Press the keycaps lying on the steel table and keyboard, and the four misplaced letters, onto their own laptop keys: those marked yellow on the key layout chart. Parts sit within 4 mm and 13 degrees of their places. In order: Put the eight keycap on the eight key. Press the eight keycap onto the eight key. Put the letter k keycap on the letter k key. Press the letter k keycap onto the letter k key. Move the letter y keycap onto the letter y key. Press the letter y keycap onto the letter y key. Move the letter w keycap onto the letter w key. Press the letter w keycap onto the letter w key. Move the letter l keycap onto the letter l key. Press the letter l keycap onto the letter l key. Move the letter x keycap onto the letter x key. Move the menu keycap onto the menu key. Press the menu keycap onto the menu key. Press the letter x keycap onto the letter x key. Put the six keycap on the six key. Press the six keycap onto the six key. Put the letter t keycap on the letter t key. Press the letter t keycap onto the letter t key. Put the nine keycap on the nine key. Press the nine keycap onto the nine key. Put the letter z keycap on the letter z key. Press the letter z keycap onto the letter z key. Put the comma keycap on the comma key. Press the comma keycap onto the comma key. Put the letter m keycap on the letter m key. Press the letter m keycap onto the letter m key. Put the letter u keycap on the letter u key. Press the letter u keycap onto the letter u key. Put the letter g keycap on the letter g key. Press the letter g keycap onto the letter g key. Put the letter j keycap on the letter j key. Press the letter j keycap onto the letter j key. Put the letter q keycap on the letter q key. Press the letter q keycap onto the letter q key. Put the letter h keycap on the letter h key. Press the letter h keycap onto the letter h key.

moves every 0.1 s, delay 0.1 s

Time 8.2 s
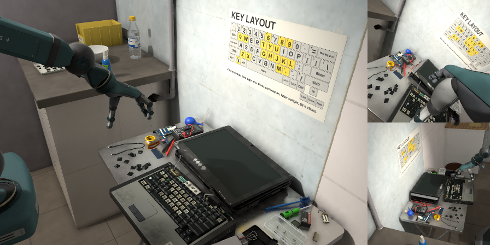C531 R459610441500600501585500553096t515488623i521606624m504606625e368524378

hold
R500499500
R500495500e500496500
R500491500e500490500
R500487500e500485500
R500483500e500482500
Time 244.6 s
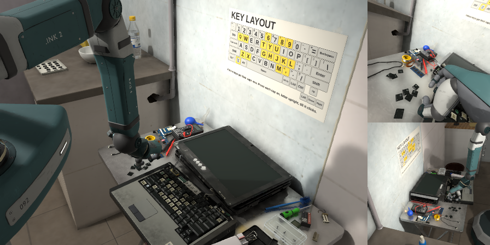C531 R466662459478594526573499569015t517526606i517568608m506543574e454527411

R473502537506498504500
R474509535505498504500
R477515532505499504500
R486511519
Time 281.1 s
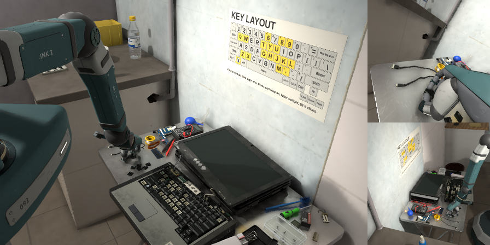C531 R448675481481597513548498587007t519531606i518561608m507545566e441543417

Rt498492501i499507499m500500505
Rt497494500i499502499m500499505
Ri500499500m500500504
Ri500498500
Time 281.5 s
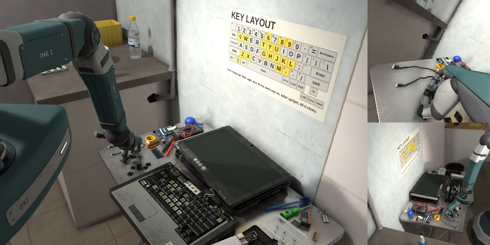C531 R448675481481597513548498587018t518524606i517570607m507544571e441543417

Ri500498500
Rt499499500
Ri500499500
Rt499500500
hold
R500501499501501501500t500503501i500495500
R499500499501503502500
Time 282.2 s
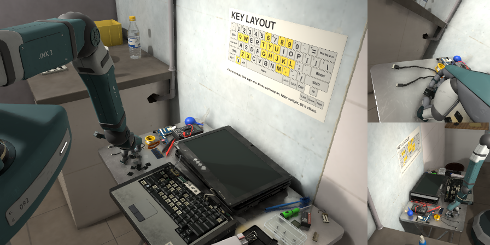C531 R448675481481597512548498587018t517523605i517568607m507544574e441543417

R499500499501503502500t501503501i501495500
R499501500t501504501i501495500
Ri501495500
R500502500501500500500t500504501i500495500
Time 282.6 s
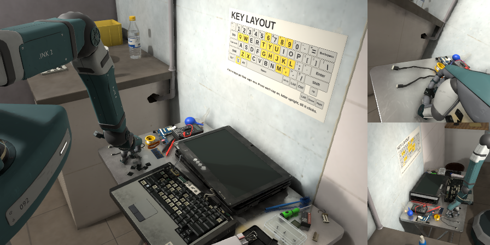C531 R448675480479597514551498586012t517526606i518562608m507544574e441543417

Rt500504500i500495500
Rt500504500i500495500
Rt500499500i500499500
Rt500501499i500498498m500500498
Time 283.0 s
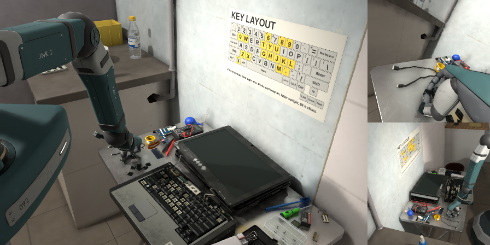C531 R448675480479597515551498586006t518530606i518558608m507544574e440543417

R500500501m500500497
R500496501
R501489500m500500497
R501480500
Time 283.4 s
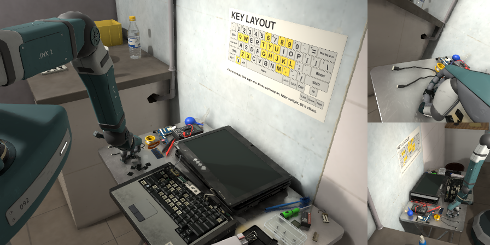C531 R448675481479597515551498586006t518530606i518558608m507544572e440542417

R500481500
R500490500
Rm500500498
hold
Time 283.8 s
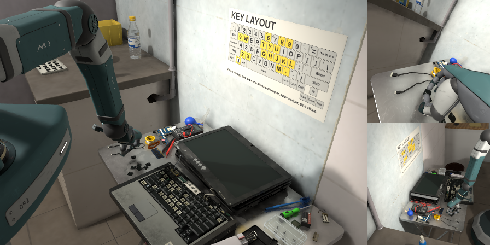C531 R448668480479597515551498586006t518530606i518558608m507544570e441536416

hold
R501485492497505504500
R502473485495510509500
R503477482494513510500
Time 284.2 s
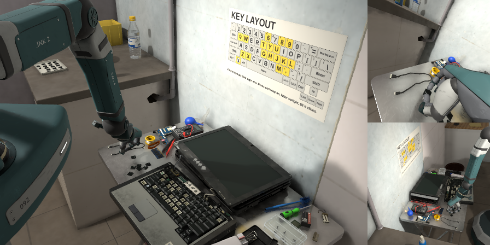C531 R448664478476596514556502583006t518530606i518558608m507544568e441533416

R504488481494514510500
R504496482493514510500
R504499482493514510500
R504499481494514509500
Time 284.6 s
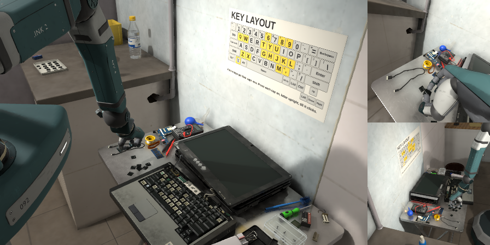C531 R449659470464593511570519569006t518530606i518558608m507544568e443523414

R504499480494514509500
R503500481493514508500
R503500482493515508500
R504500482493515508500
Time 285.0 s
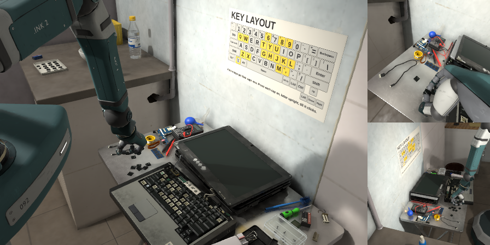C531 R450659462454588512580534550006t518530606i518558608m507544568e445520413

R504500481493515507500
R504500481494515507500
R504500481493515506500
R504500481493515506500
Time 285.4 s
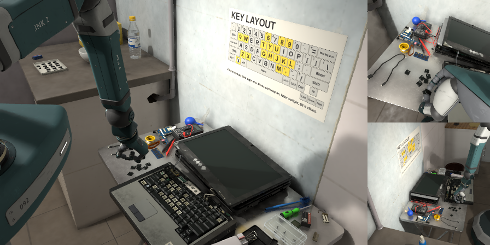C531 R451658454448584515584547526006t518530606i518558608m507544568e447517412

R504500482493516506500
R504500482493516506500
R503500482493515505500
R503500481493515505500
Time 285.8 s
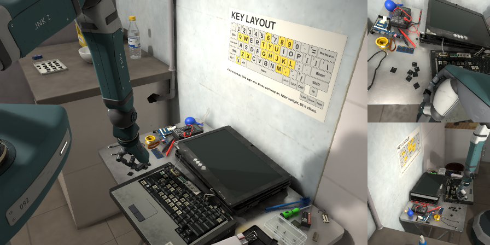C531 R453658446445581520583556500006t518530606i518558608m507544568e449515410

R504499481493516504500
R504499482493516504500
R503500482492516504500
R503501482492516504500
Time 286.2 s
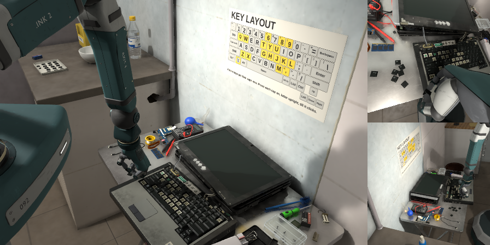C531 R454658438445580525576560474006t518530606i518558608m507544568e451514409

R503501482492516503500
R503501482492516503500
R503502482492516502500
R503506482492515502500
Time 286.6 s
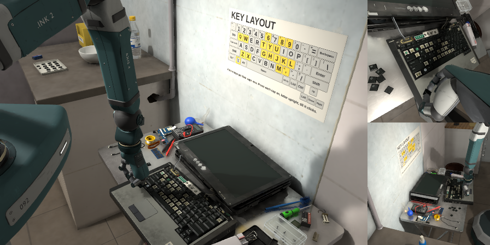C531 R456659430448581529563559449006t518530606i518558608m507544568e454513408

R502509483492514502500
R501511489495510501500
R500512496498504500500
R499508499499501500500
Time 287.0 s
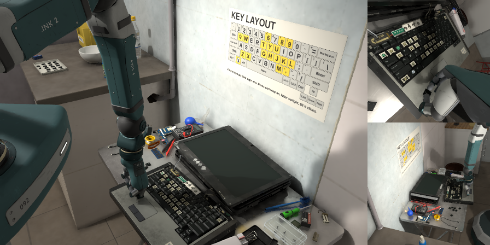C531 R457663424452582530552554434006t518530606i518558608m507544568e456516408

hold
hold
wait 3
Ri500499500
Rt500499500i500501500
